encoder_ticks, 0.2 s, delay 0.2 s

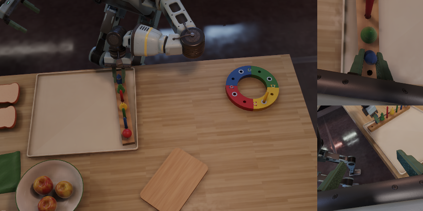R joints 86 48 -24 114 -62 89 -37, 441 -169 243, -11 82 -56, 99 15 2, 110. L joints 118 55 -91 136 -117 92 101, 446 239 55, 35 13 -93, 36 -93 0, 25. Torso joints 308. Base. Camera 1291 867 1464, -48 -25 -84, -43 90 -2
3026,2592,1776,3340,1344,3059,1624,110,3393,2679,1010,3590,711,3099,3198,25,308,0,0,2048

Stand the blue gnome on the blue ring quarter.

3030,2591,1776,3340,1345,3059,1627,110,3462,2750,1036,3604,794,3123,3171,17,306,0,0,2048
